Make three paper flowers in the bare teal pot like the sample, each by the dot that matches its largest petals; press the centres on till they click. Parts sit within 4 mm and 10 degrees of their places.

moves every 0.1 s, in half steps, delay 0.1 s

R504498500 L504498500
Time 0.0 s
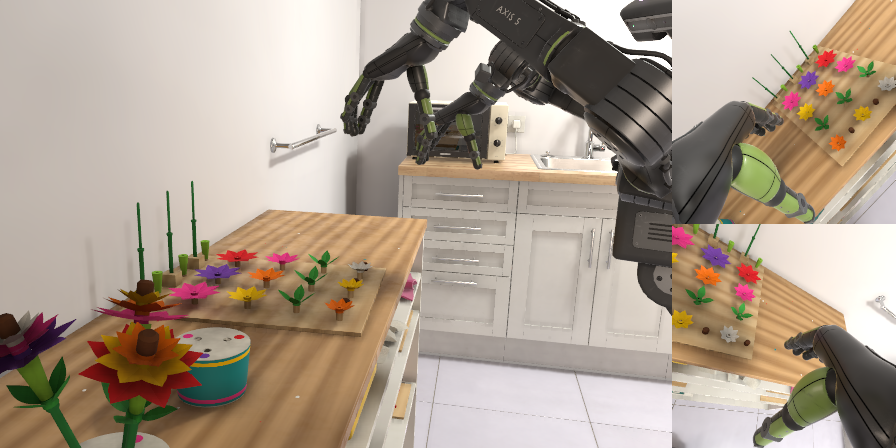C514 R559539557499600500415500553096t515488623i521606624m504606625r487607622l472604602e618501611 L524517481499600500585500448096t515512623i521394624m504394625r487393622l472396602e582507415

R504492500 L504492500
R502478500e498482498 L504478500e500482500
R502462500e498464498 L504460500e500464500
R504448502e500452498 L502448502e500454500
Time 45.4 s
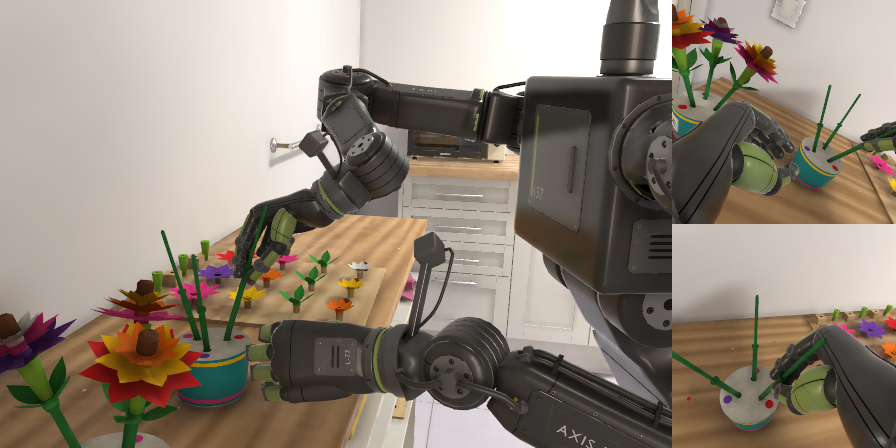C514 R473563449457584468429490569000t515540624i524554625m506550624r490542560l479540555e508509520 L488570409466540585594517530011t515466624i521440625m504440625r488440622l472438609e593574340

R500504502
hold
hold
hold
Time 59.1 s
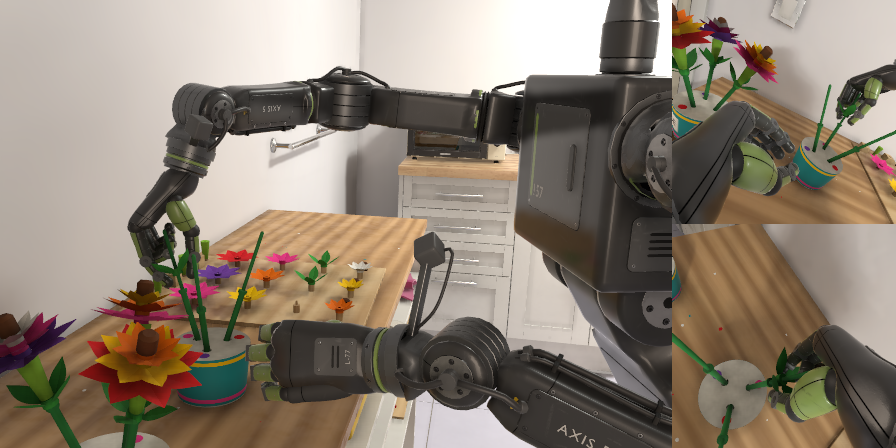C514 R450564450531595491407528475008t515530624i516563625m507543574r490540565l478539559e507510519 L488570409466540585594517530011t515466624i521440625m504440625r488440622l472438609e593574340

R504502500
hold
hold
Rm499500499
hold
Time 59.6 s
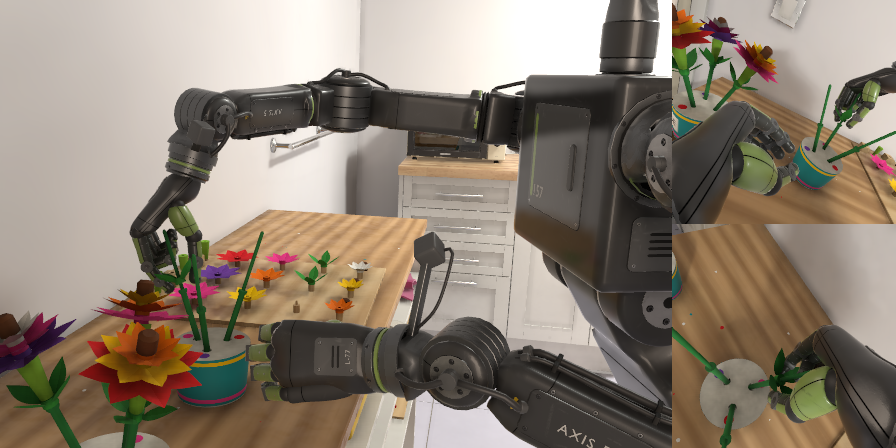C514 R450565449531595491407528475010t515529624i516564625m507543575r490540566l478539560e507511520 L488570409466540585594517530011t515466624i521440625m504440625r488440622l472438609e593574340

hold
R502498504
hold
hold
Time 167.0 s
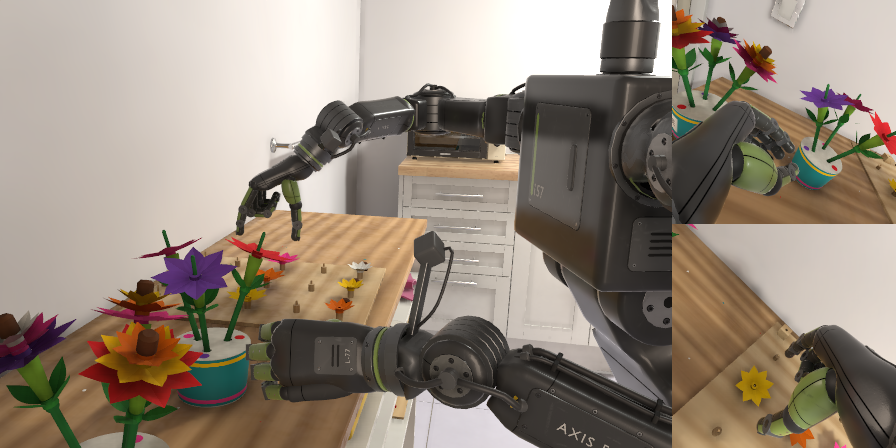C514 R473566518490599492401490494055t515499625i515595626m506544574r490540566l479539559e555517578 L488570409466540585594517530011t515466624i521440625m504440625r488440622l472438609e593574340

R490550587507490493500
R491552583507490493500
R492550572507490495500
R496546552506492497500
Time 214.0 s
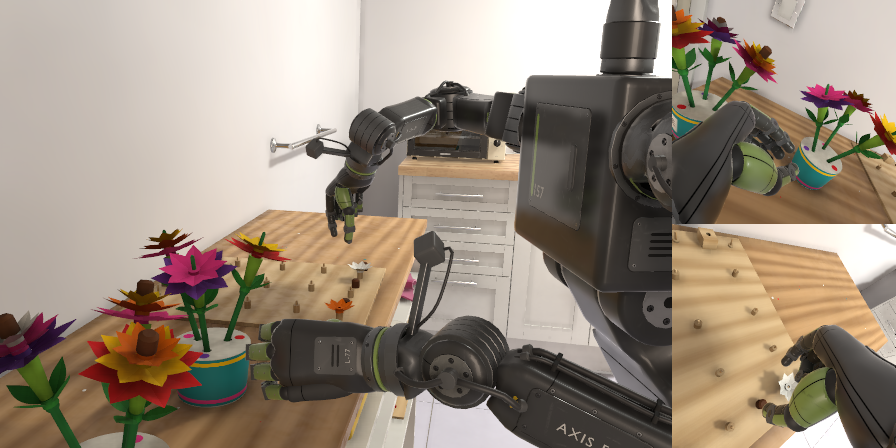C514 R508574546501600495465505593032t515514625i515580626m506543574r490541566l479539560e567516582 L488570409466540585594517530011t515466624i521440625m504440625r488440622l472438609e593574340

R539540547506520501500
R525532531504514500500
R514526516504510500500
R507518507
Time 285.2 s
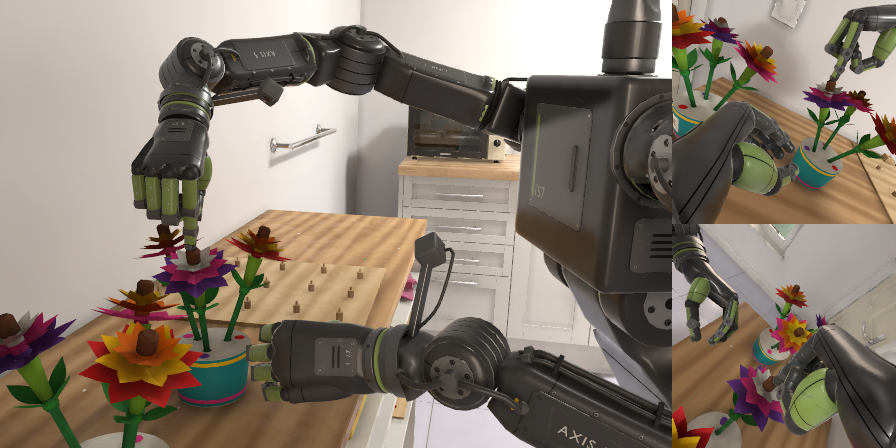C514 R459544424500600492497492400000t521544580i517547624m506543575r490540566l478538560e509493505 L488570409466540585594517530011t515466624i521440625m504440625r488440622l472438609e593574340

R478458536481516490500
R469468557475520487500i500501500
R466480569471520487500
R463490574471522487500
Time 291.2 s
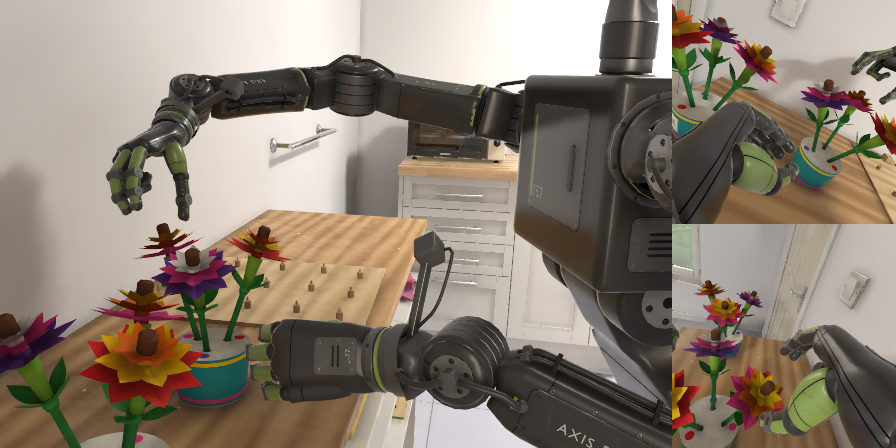C514 R443542456518588457444473422072t515505624i523592625m506593625r490540566l478539559e512504533 L488570409466540585594517530011t515466624i521440625m504440625r488440622l472438609e593574340

R498492496530510481500t500514500i500488500m500488500
R498492496528510483500t500511500i500489500m500488500
R498492496526510487500t500509500i500488500m500488500
R500496496517506492500t500508500i500488500m500488500
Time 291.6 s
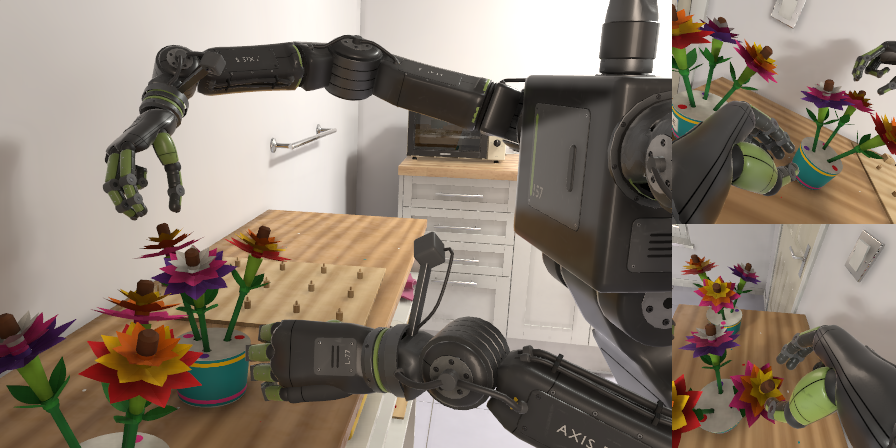C514 R442541455527593474436497423040t515522624i523577626m506577625r490540566l478539559e510496522 L488570409466540585594517530011t515466624i521440625m504440625r488440622l472438609e593574340

R502498496511504495500t500498500i500498500m500498500
Rt501504499i500497499m500497499r500500499l501500499
Rt500503500i500496500m500495500r501500500l501500500
Rt500503500i500497500m500497500r501500500
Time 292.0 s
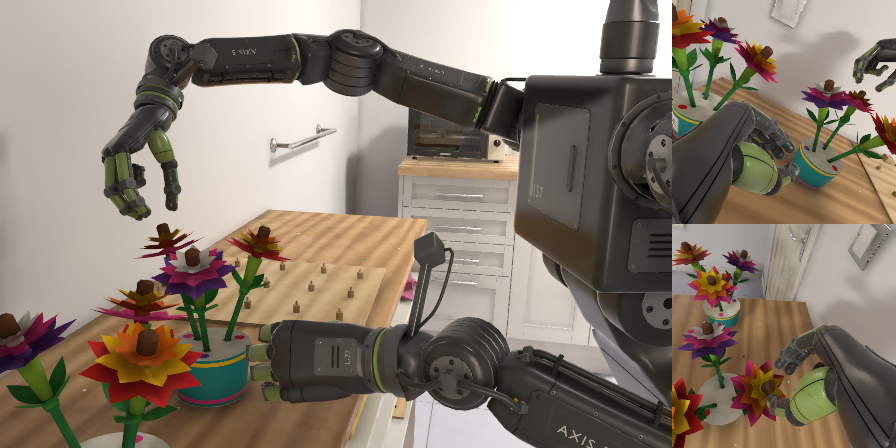C514 R442540455530593480434505425028t515526624i523569625m506570625r490540565l479539559e510494516 L488570409466540585594517530011t515466624i521440625m504440625r488440622l472438609e593574340

Rt500506499i500496499m500497499r500501498l500500498
Rt500501500i500499500m500499500r499500500l500500501
Rt500504499i500497500m500497500r499500499l500500499
Rt500499500i500501500m500501500r500500501l500500501
R504498502t500504499i500498499m500498499r500500499l500500499
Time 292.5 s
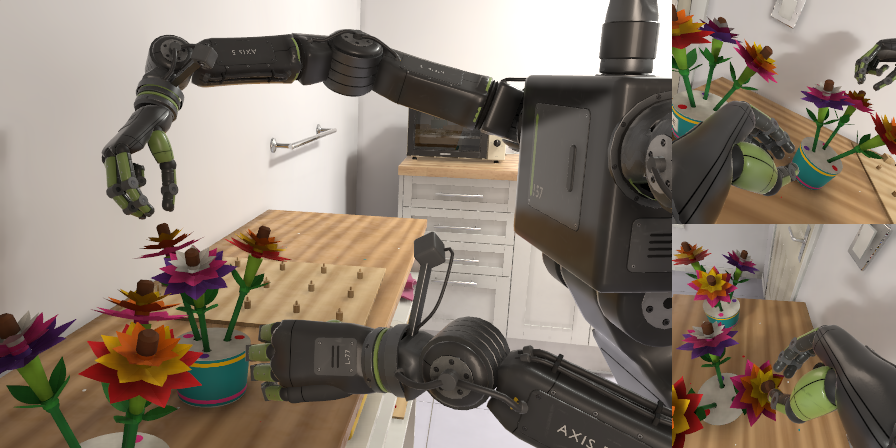C514 R442540455530593480434504425018t515531624i523564625m506565625r490540565l479539558e510494517 L488570409466540585594517530011t515466624i521440625m504440625r488440622l472438609e593574340

Rt500497501i500501500m500500501r500500501l500500501
Ri500500501m500499501
Rt500497501
hold
R506504503
R508514499
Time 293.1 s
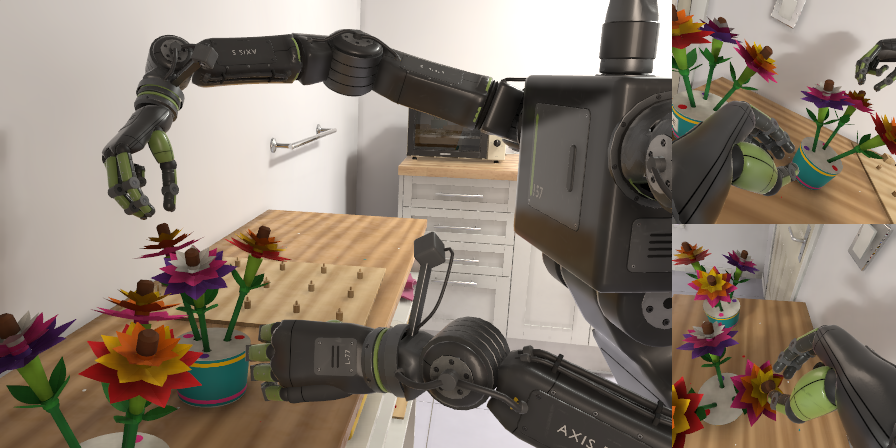C514 R442541455530593480434504425020t515529624i524565626m506565625r490540566l478539559e510494517 L488570409466540585594517530011t515466624i521440625m504440625r488440622l472438609e593574340

R510520497e496500498
R508520497
R508514499500500500500
R508512501
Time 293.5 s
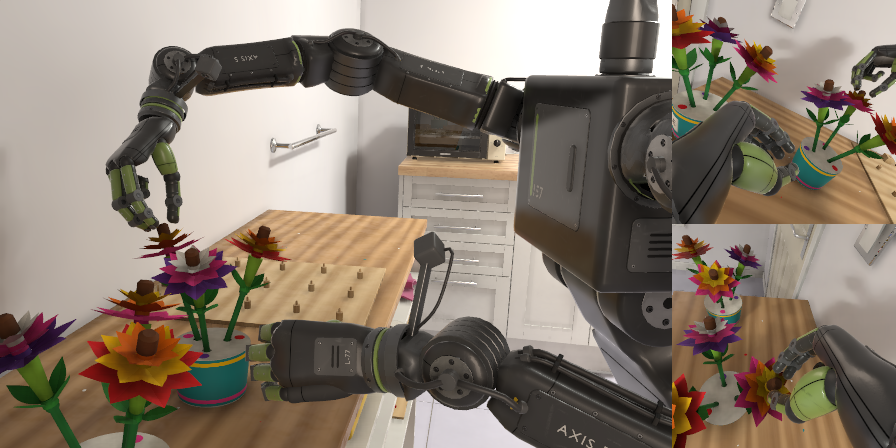C514 R443545454530593480434504425020t515529624i523565626m506565625r490540566l478539559e510494517 L488570409466540585594517530011t515466624i521440625m504440625r488440622l472438609e593574340

R506508501
R504504500
hold
hold
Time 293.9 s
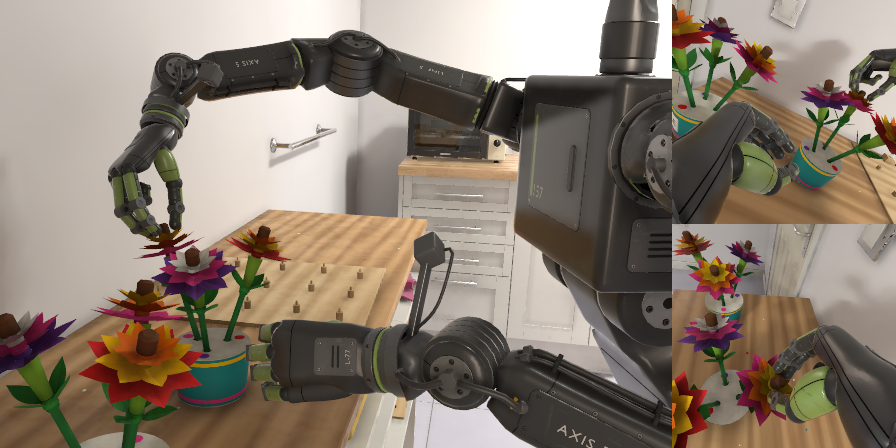C514 R444547454530593480434505425020t515529624i523565626m506565625r490540566l478539559e510494518 L488570409466540585594517530011t515466624i521440625m504440625r488440622l472438609e593574340

hold
Rt500505500i500494500m500495500
hold
Rt500505500i500494500m500494500
Rt500505500i500493500m500494500
Rt500499500i500498500m500494500
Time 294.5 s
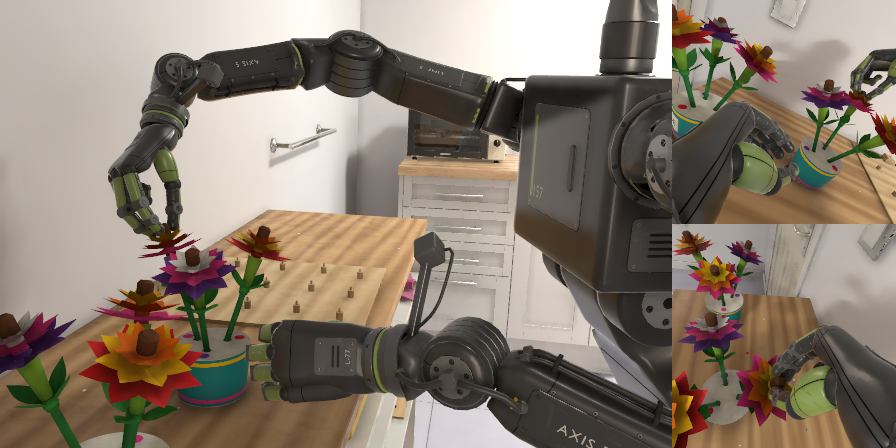C514 R444547454530593480434505425011t515533625i524559626m506560626r490540566l478539559e510494518 L488570409466540585594517530011t515466624i521440625m504440625r488440622l472438609e593574340

Rt500504498i499497498m500498498
Rt501510497i499497498m500498498r500500497l501500498
Rt501512497
R502496502i499496499r500500497l501501497
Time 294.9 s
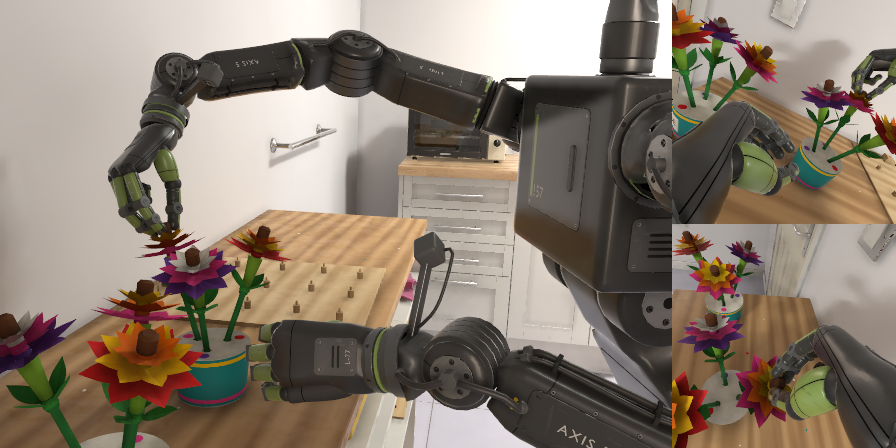C514 R444547454530593480434505425009t515533624i524557625m506558625r490540565l478539559e510494518 L488570409466540585594517530011t515466624i521440625m504440625r488440622l472438609e593574340

R502494502t500508498m500496498r500500497
R502490502i499494498l501500498
R500490504r500500497l500500498
R500492504
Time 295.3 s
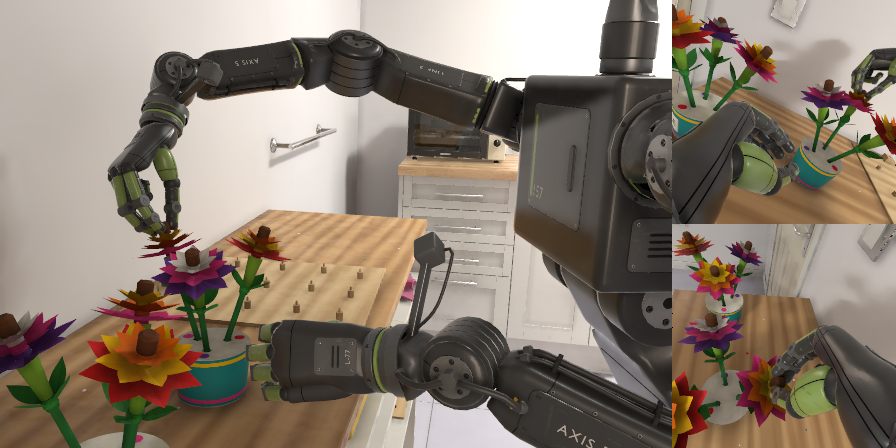C514 R444546454530593480435505425009t515534624i524558626m507558625r490540561l479540556e510494518 L488570409466540585594517530011t515466624i521440625m504440625r488440622l472438609e593574340

R502496502i499496498r500501497l500500498
hold
Ri499496499r500501498l500501498
hold
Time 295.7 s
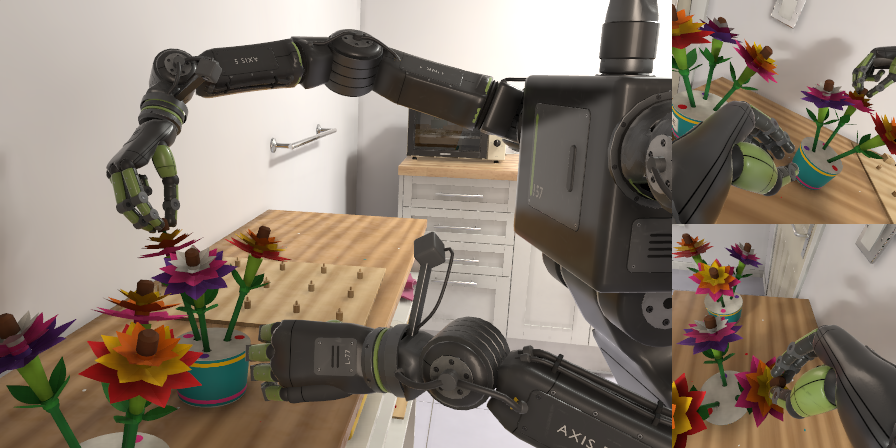C514 R444545454530593480434505425008t515534624i524557625m507558625r490541558l479540553e510494518 L488570409466540585594517530011t515466624i521440625m504440625r488440622l472438609e593574340

R502494502
R500490504r500501499l500501499
R500488504
R500490504
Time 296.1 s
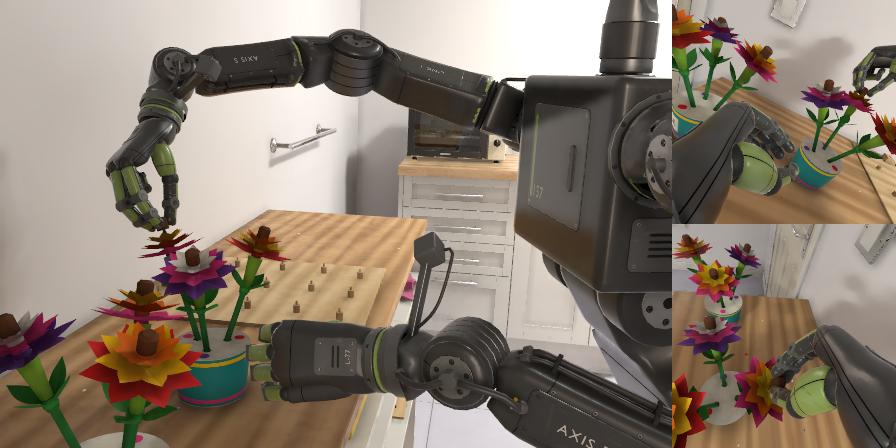C514 R443544454530593480434505425008t515534624i524557626m507558625r490541557l478541552e510494517 L488570409466540585594517530011t515466624i521440625m504440625r488440622l472438609e593574340

R502490504t501508497r499501499
hold
hold
hold
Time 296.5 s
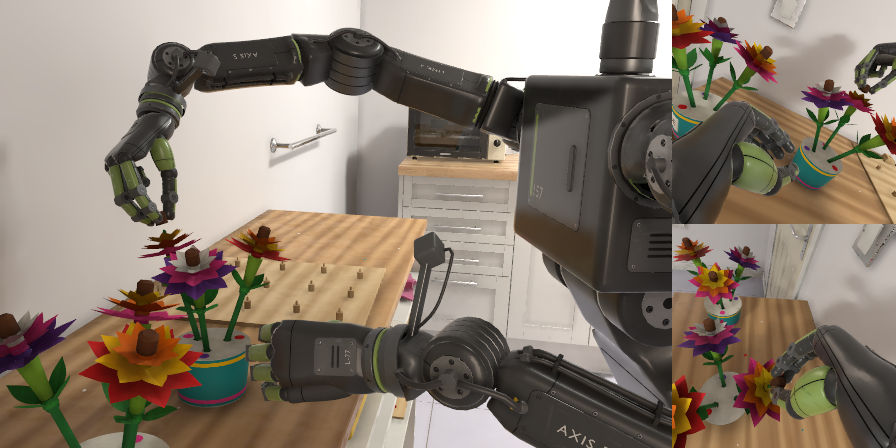C514 R443543454530593480434505425008t515534624i524557626m507558625r490543556l478542551e510493517 L488570409466540585594517530011t515466624i521440625m504440625r488440622l472438609e593574340

R502500502498500498500
R502502502494500497500
R504504500494500497500
R506504501
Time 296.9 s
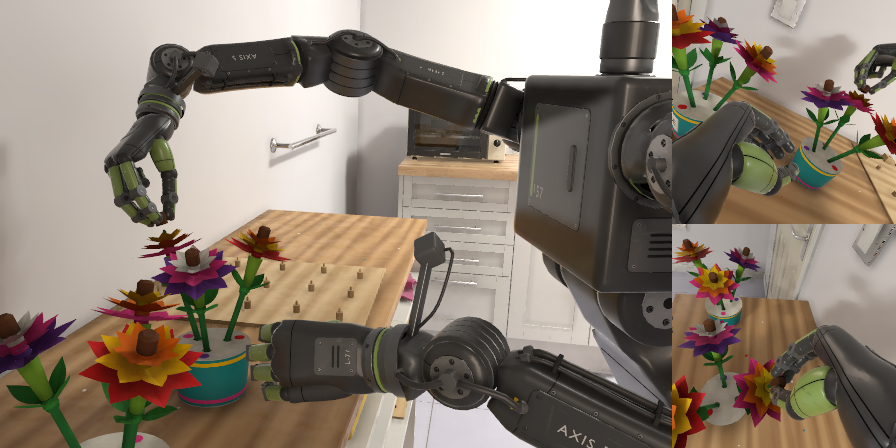C514 R443543454531593478435504424008t515534624i524557626m507558625r490543556l478542551e510494517 L488570409466540585594517530011t515466624i521440625m504440625r488440622l472438609e593574340

R506506501
R506506501
R506508499
R506508499
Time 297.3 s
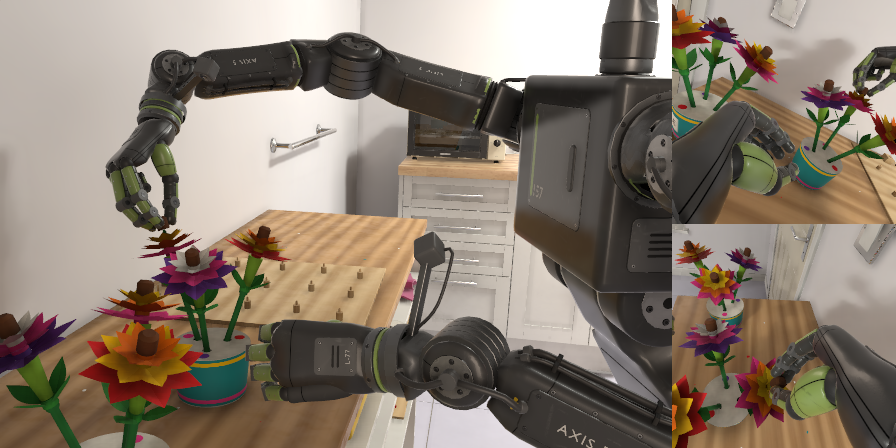C514 R444545454532592477435504424008t515534624i524557626m507558625r489543556l478542551e510495518 L488570409466540585594517530011t515466624i521440625m504440625r488440622l472438609e593574340

hold
hold
hold
Rt501504499i500498499m500498499
Rt500501500i500499500m500499500
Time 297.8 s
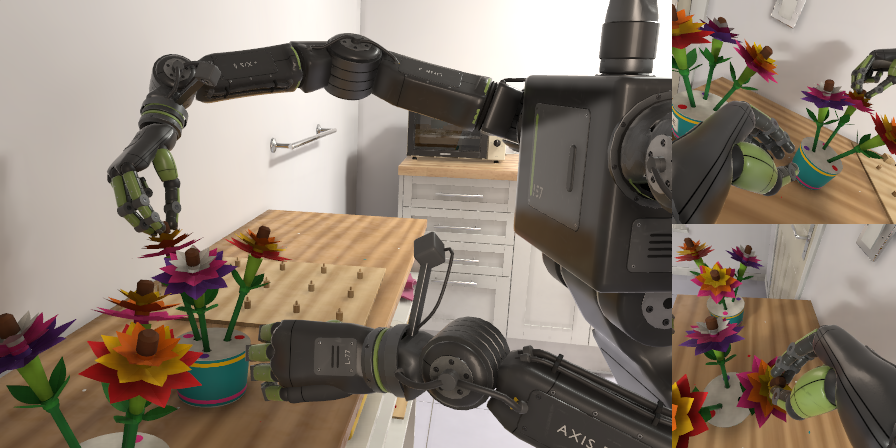C514 R444546453532592477434504425008t515534624i524557626m507558625r490543556l478542551e510495518 L488570409466540585594517530011t515466624i521440625m504440625r488440622l472438609e593574340

Rt500498500i500502500m500502500
Rt500496500i500504500m500504500
R504498502t500494500i500509500m500507500r500499502l500499501
Rm500506500r501497503l501498505
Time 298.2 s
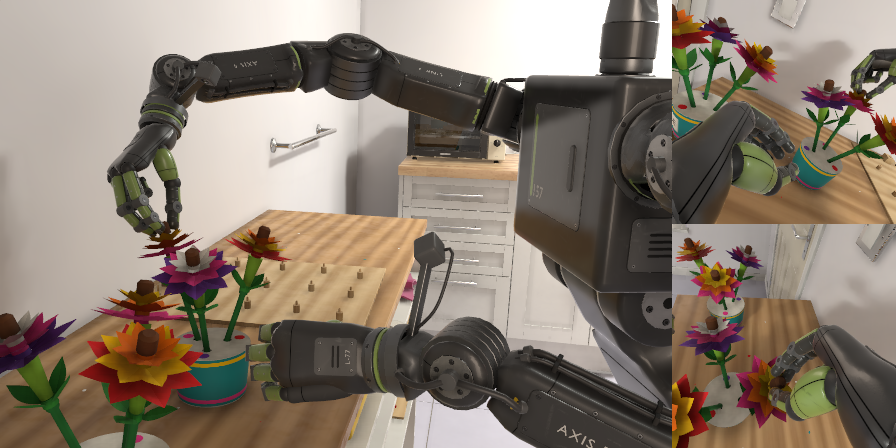C514 R444546453532592477434504425013t515532624i524559626m507561625r490543556l478542551e510495518 L488570409466540585594517530011t515466624i521440625m504440625r488440622l472438609e593574340

Rt500498500i500504500r500498506l500499503
Rm500501500r500499504l501498503
R500492502l501498503
R497482506r500500502
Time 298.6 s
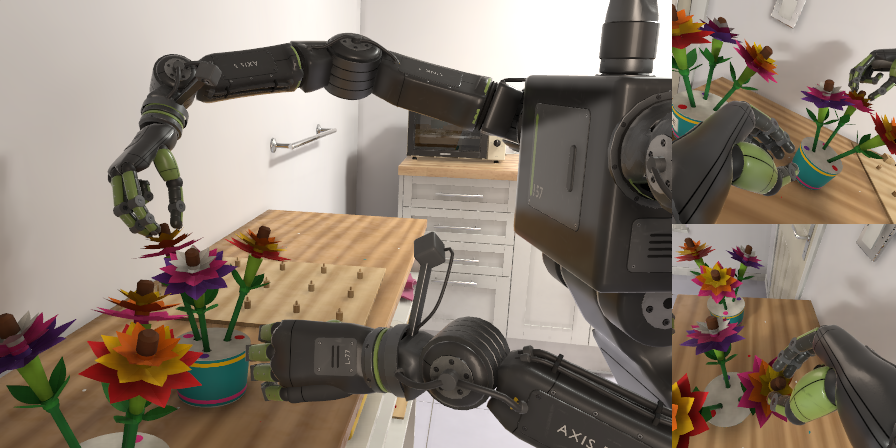C514 R444546453532592477435504425023t515528624i524566626m507566626r490540561l478540555e510495518 L488570409466540585594517530011t515466624i521440625m504440625r488440622l472438609e593574340

R497474506r500500502
R495472507r500500502l500500501
R495474507r500500502l500500501
R495478507r500500502
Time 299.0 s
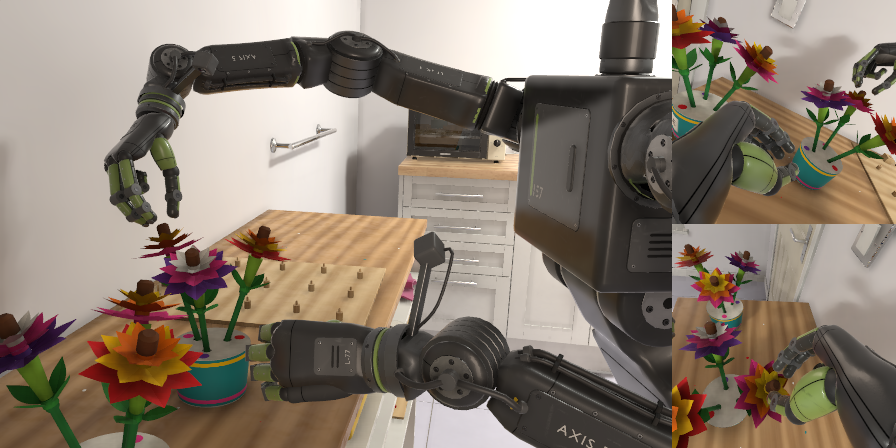C514 R443542454532592477435504424023t515528624i524566626m507566626r490540564l479538558e510494517 L488570409466540585594517530011t515466624i521440625m504440625r488440622l472438609e593574340

R500484504r500500502l500501501
R502492502
hold
hold
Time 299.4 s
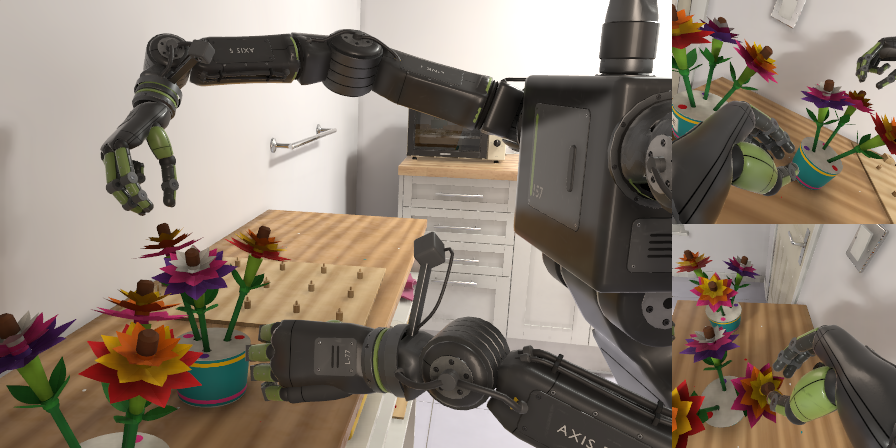C514 R442539455532592477434504425023t515528624i524566626m507566626r490540566l478539559e510494516 L488570409466540585594517530011t515466624i521440625m504440625r488440622l472438609e593574340

hold
Rt514505500i500510501m500505501r500500501
Rt538523492i502540497m500528505r500500517l501498505
Rt549541478i502558486m499560496r496527548l497507529
Rt535554462i501556476m498570481r493579545l487543544
